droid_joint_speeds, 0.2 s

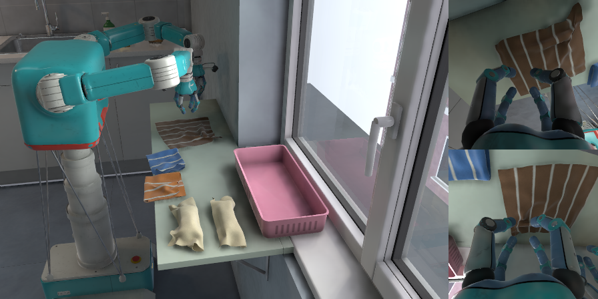R joints 100 24 -82 85 100 -77 24, 445 33 150, 2 10 -99, 56 82 9, 37, tips 0 -25 123, 25 0 123, 0 25 123, -25 0 123. L joints 89 56 -78 95 -80 83 -2, 493 202 153, -2 -7 -100, 52 -85 5, 37, tips 0 24 123, 25 0 123, 0 -26 123, -25 0 123. Torso joints 381. Base. Camera 376 -1494 768, 12 88 -47, 99 -14 -1

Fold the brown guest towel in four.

[0.01, -0.14, -0.03, 0.02, -0.04, 0.01, 0.20, 0.88, 0.000, 0.031, -0.010, -0.050, 0.000, -0.020, 0.000, -0.051, -0.020, 0.045, 0.000, -0.020, -0.05, -0.13, 0.00, -0.10, -0.07, 0.00, -0.61, 0.88, 0.000, -0.028, -0.013, -0.036, 0.000, -0.015, 0.000, 0.038, -0.015, 0.034, 0.000, -0.015, 0.000, 0.000, 0.000, 0.00]
